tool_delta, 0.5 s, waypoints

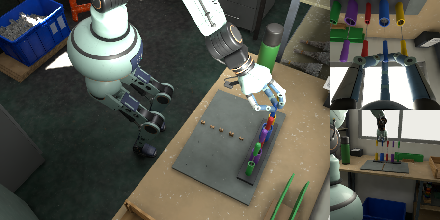R 266 703 519, 61 73 -31, 73 -35 59, 9, tips 0 -11 145, 11 9 146, -11 6 146. Base. Camera 905, -6 80 59, 100 8 0

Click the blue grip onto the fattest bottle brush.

R501499502501500499505t500497500i502501500m497501500 B500500500
